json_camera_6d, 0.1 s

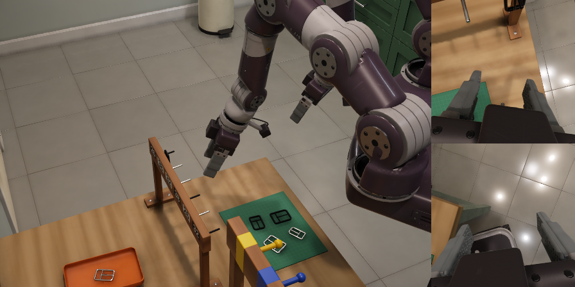R 253 -99 1532, -29 56 77, 60 -52 61, 94. L -13 47 1342, -39 73 56, 1 -61 80, 62. Base. Camera 1043, 0 -76 -65
{"right": {"position": [0.253, -0.099, 1.532], "rotation": [-0.746, -0.639, 0.186, 0.598, -0.522, 0.607], "gripper": 0.094}, "left": {"position": [-0.013, 0.047, 1.342], "rotation": [-0.920, -0.316, -0.230, 0.010, -0.607, 0.795], "gripper": 0.062}, "base": [0.000, 0.000, 0.000]}

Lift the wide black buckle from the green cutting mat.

{"right": {"position": [0.253, -0.099, 1.532], "rotation": [-0.746, -0.639, 0.186, 0.598, -0.522, 0.608], "gripper": 0.094}, "left": {"position": [0.011, 0.060, 1.343], "rotation": [-0.909, -0.405, -0.097, 0.175, -0.583, 0.793], "gripper": 0.062}, "base": [0.000, 0.000, 0.000]}
